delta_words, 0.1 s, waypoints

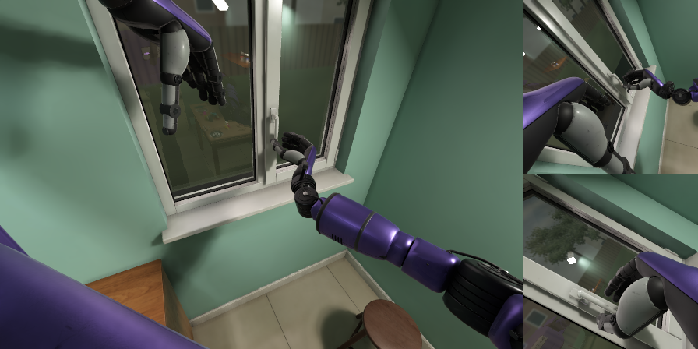R 85 448 873, -64 -18 75, 76 0 65, 47, tips 27 45 217, 37 119 219, 7 118 219, -22 118 213, -48 123 191. L -159 184 526, 0 100 0, -36 0 -93, 168, tips 26 19 216, 37 -182 218, 7 -183 219, -22 -184 213, -49 -181 180. Camera 1836, 0 59 81, 100 1 0

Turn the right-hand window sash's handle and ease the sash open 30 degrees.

R left 10 away 25 tipnear 1 close 10t499504500i500495500m500492500r500493500l500493500 L down 1 tipaway 0
